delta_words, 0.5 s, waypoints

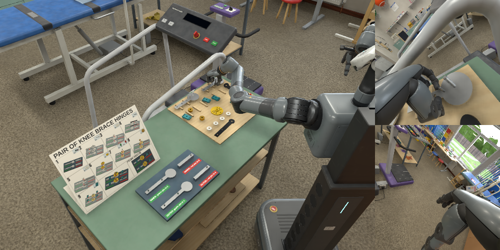R 821 848 1303, 1 100 0, 34 0 94, 96, tips 17 -13 122, 29 106 123, 6 107 125, -18 107 121. L 166 1122 1528, -1 100 0, 83 1 -56, 7, tips 17 -29 108, 25 -61 109, 6 -44 65, -13 -42 58. Base. Camera 1142, 0 70 72, 100 0 0

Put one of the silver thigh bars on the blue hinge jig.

R right 0 L up 18 near 1 close 7t504479489i499520486m500500500r500500499
